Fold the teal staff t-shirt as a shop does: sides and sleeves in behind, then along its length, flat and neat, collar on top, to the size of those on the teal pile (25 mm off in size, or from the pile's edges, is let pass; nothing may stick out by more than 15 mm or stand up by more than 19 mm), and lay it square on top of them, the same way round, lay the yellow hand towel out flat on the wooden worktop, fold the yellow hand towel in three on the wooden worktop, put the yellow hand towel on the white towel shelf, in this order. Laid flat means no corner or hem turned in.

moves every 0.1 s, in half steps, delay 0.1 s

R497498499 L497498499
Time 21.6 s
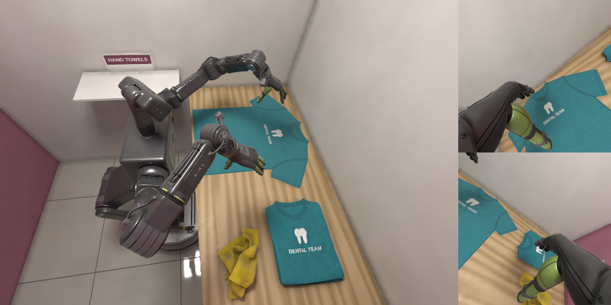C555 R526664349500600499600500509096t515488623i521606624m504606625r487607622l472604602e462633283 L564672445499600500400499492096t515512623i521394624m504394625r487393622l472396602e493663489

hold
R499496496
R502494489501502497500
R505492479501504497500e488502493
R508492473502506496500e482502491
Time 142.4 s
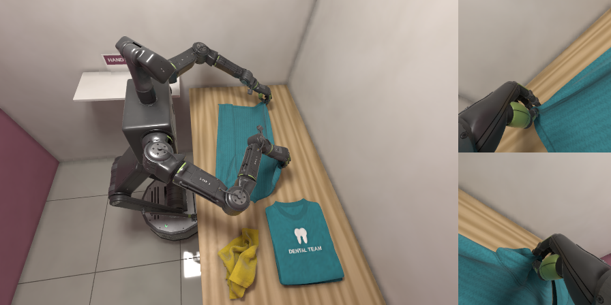C555 R582722395527596499596473497000t510552619i521559625m503562627r487554622l472555609e520682322 L576735513523597500403523503000t514451621i524443625m503442626r487448622l473446609e471668530

R457466498500500493500 L476486497500500490500
R457472498499500491500 L479488497500500490500
R458478499500500490500t511527482i500476489 L479492497499500491500
R458490499500500490500 L479496497499500488500
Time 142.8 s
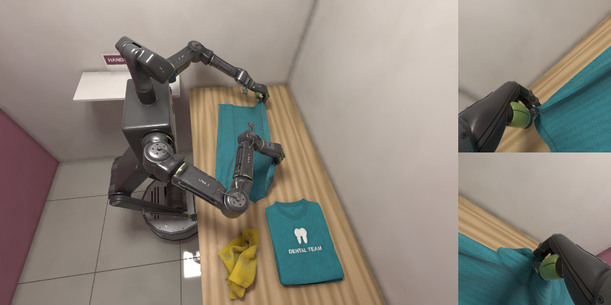C555 R573716395534594500594466497000t509552619i520559625m501562627r487553622l472555609e519682320 L572733513530595499405530503000t514451621i524443625m503442626r487448622l473446609e464669534

R457502498500500490500 L482500498501500487500
R457516498499500488500t510528482l500499500 L482506498500500486500
R457526498500500486500e493520497 L483510497500500486500
R457534498500500486500e493524500 L484514499500500486500
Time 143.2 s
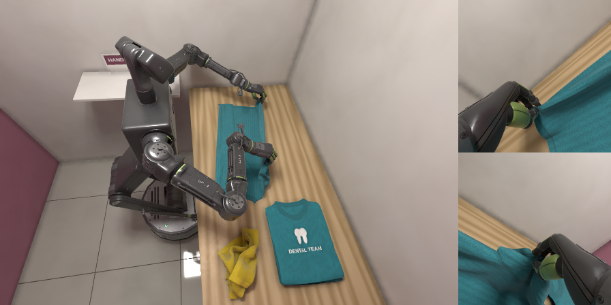C555 R564719395543590499590457497000t510552619i522558625m502562627r487553622l472554609e517685319 L569735513540592500408540503000t514451620i524443625m503442626r487448622l473446609e458676536

R460538498500500486500e492528503 L484514499499500484500l500501500
R461538500501500487500 L484514499500500486500
R463536499500500490500 L487514499501500487500
R464534498500500493500 L487514499500500490500
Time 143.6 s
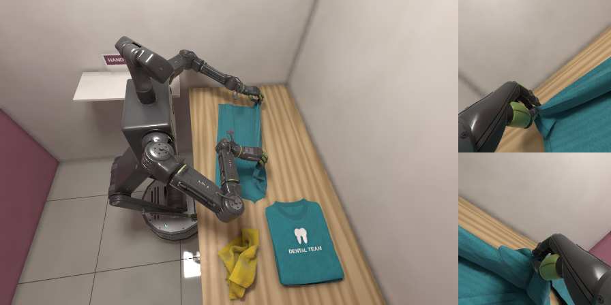C555 R555728395552585499585448497000t510552619i522558625m502562627r487553622l472554609e515692320 L566739513550587499413550503000t514451620i524443625m503442626r487448622l473447609e451686536

R467534498499500496500 L489514498502500492500
R467536498499500496500 L490514500502500492500
R468538500499500496500 L490516500500500493500
R474534498499500496500e493520507 L492514498500500493500
